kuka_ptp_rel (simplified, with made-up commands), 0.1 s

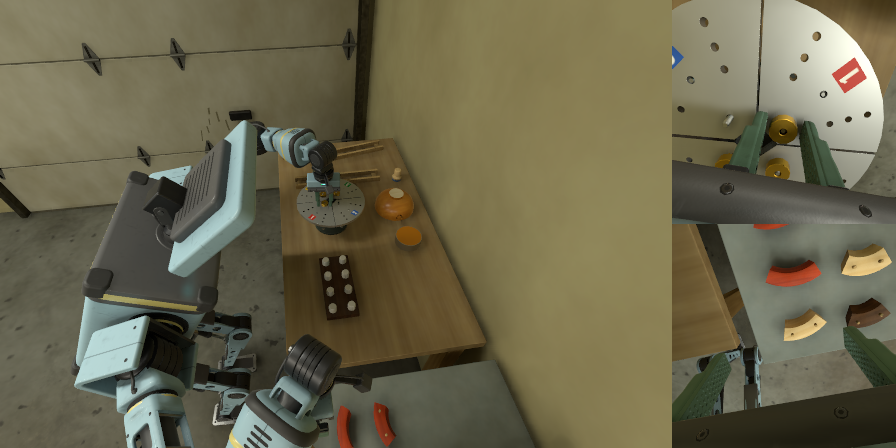R joints 140 70 -80 115 -73 111 -132, 420 -362 1026, 1 0 -100, 0 -100 0, 110. L joints 129 55 -86 103 97 -99 132, 510 300 941, 0 0 -100, -99 12 0, 33. Torso joints 335. Base. Camera 429 -549 1769, 10 66 -74, 99 -15 0

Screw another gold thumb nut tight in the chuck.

L: PTP_REL {A1 -0.13, A2 0.00, A3 0.27, A4 -0.04, A5 0.02, A6 -0.22, A7 10.82}
L: GRIP(0.0)
